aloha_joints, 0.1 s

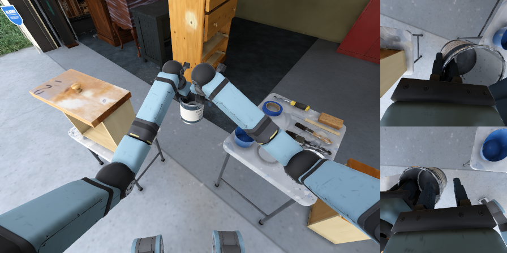R joints 43 11 -44 93 13 -105 -105, 660 -103 896, 43 -16 -89, -53 -84 -10, 42. L joints 41 -12 -22 68 9 -90 172, 729 -13 852, 30 -20 -93, -58 -82 -1, 10. Torso joints 271. Camera 145 -5 1337, 64 -4 -76, -7 -100 0
[0.724, -0.214, -0.381, 1.186, 0.153, -1.566, 2.993, 0.11, 0.747, 0.191, -0.776, 1.631, 0.226, -1.826, -1.831, 0.44, 0.271]

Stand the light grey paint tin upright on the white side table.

[0.724, -0.214, -0.377, 1.189, 0.157, -1.570, 2.993, 0.00, 0.735, 0.186, -0.790, 1.587, 0.214, -1.769, -1.826, 0.44, 0.271]
